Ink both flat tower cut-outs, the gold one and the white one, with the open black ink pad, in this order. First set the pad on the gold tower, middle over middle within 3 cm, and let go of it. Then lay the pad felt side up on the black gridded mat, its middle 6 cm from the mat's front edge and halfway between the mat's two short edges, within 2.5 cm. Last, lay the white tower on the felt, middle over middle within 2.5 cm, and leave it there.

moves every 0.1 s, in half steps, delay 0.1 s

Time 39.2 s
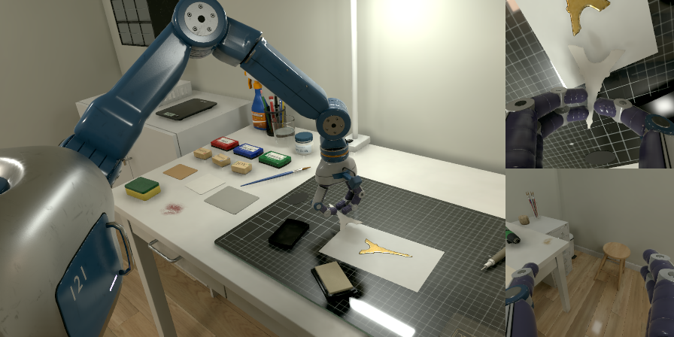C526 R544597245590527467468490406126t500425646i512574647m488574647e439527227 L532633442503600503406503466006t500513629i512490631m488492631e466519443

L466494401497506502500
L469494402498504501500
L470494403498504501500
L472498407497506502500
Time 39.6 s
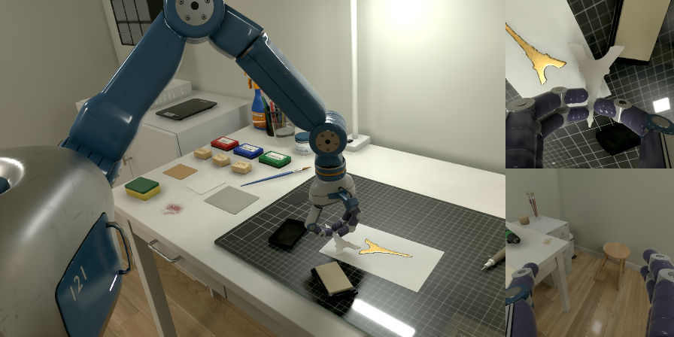C526 R544597245590527467468490406126t500425646i512574647m488574647e439527227 L526632419501600502405502470005t500513629i512490631m488492631e468511425

L474506417497506502500
L479516433497506502500
L485524450496506500500t500497498
L490524469
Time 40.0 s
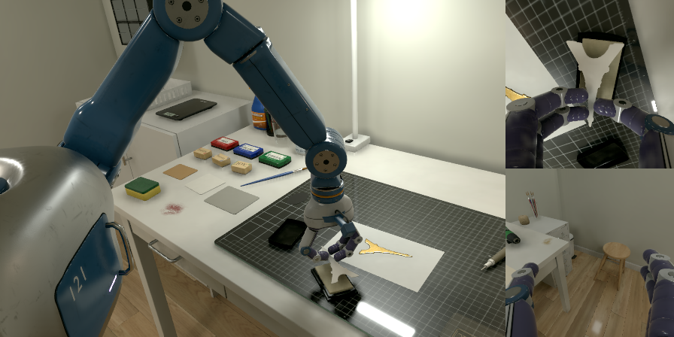C526 R544597245590527467468490406126t500425646i512574647m488574647e439527227 L522635407500600502404501474005t500513629i512490631m488492631e471509408

L494520483
L496514493t500498499
L498508497i500502499m500502499
hold
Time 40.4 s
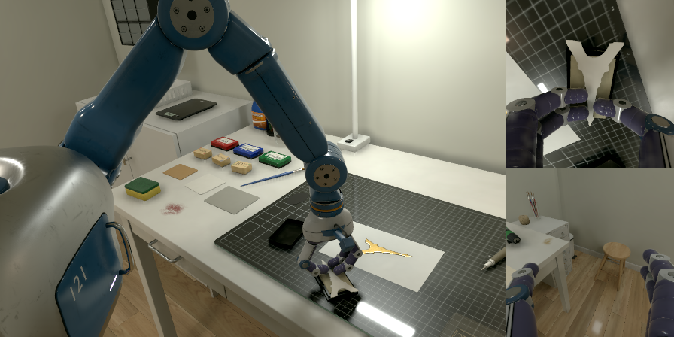C526 R544597245590527467468490406126t500425646i512574647m488574647e439527227 L522638405500600501403501474005t500513629i512490631m488492631e473511406

hold
hold
Lt500499500i500501500m500501500
Lt500501500i500501500m500501500
Lt500502500i500498500m500498500
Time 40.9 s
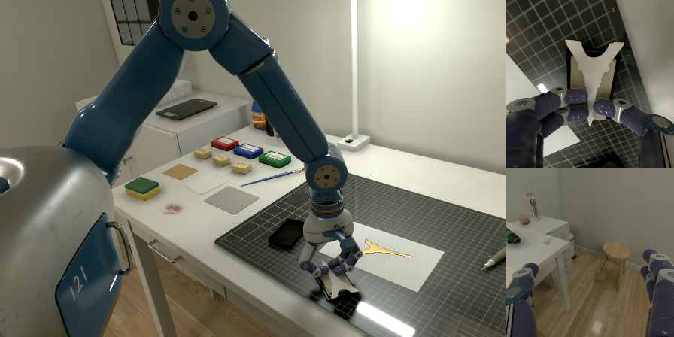C526 R544597245590527467468490406126t500425646i512574647m488574647e439527227 L522638405501600500403501474005t500513629i512490631m488492631e473511406

Lt500505500i500495500m500495500
Lt500506500i500491500m500489500
Li500493500
hold
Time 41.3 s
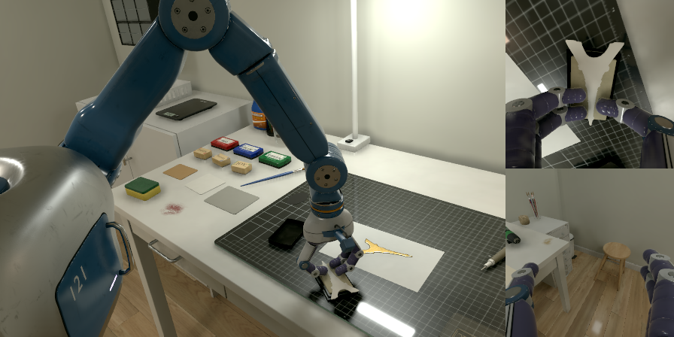C526 R544597245590527467468490406126t500425646i512574647m488574647e439527227 L522638405501600500403501474015t500518629i512485631m488486631e473511406

hold
Lm500499500
hold
L497496502t500502501i500498500m500498500
L497492502
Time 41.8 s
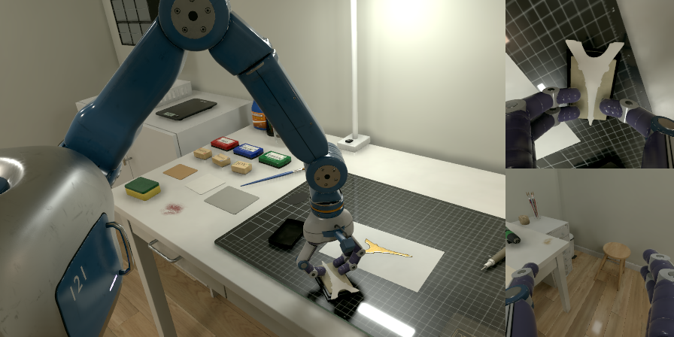C526 R544597245590527467468490406126t500425646i512574647m488574647e439527227 L522638405500600500403501474021t500519629i512482631m488482631e472511406

L497480499
L497464499
L497444499t500510500i500490499m500490499
L496426500t500510501
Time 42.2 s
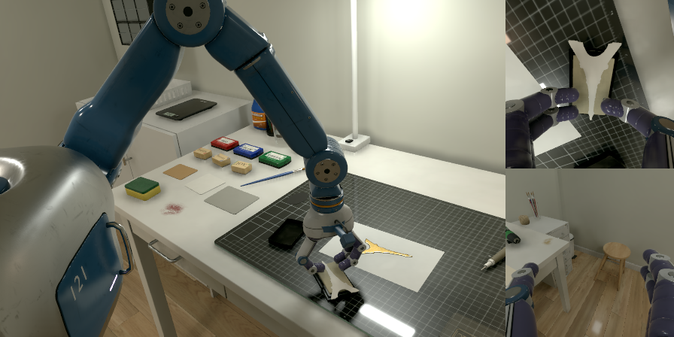C526 R544597245590527467468490406126t500425646i512574647m488574647e439527227 L522633405501600500403501474024t500521630i512480631m488480631e468507406

L496416500i500490500m500490500
L497412502t500508506i500483515m500483515
L498426501t500520514i500474516m500474516
L498444501t500530514i500465513m500466513
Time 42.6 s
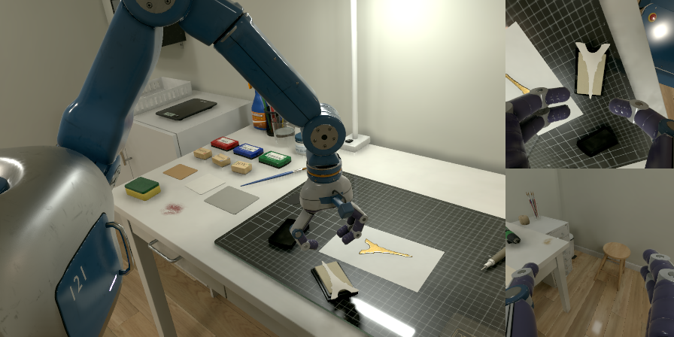C526 R544597245590527467468490406126t500425646i512574647m488574647e439527227 L522616405501600500403501474053t500533633i512463639m488463639e458499406

L497470499t500537509i500468504m500469504
L497486499t500525503
Lt500516500m500489500
Lm500497500
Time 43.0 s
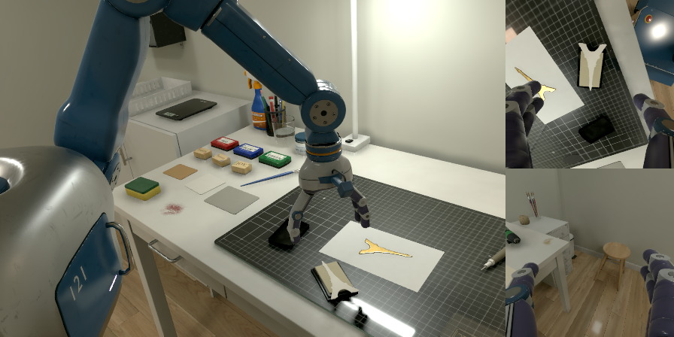C526 R544597245590527467468490406126t500425646i512574647m488574647e439527227 L522611405501600500403501474126t500571646i512427647m488428647e456498406

Lm500499500
hold
hold
hold
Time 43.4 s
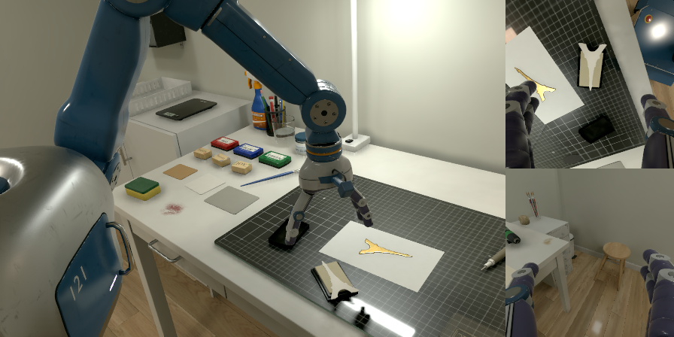C526 R544597245590527467468490406126t500425646i512574647m488574647e439527227 L522611405501600500403501474126t500575646i512426646m488426647e456498406

hold
hold
hold
hold
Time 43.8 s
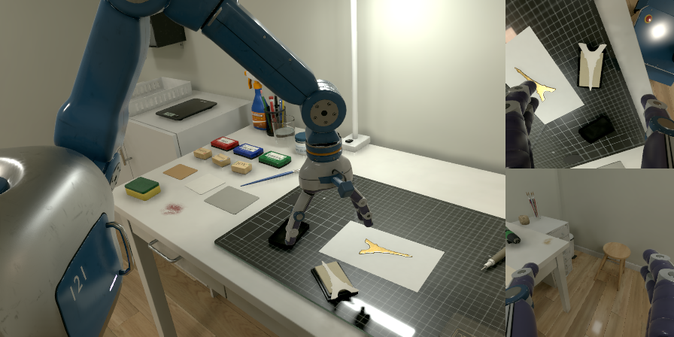C526 R544597245590527467468490406126t500425646i512574647m488574647e439527227 L522611405500600500403501474126t500575646i512426646m488426647e456498406

hold
hold
hold
hold
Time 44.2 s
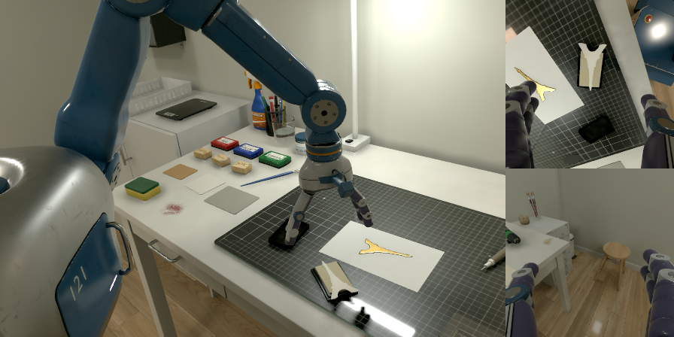C526 R544597245590527467468490406126t500425646i512574647m488574647e439527227 L522611405500600500403501474126t500575646i512426646m488426647e456498406

done
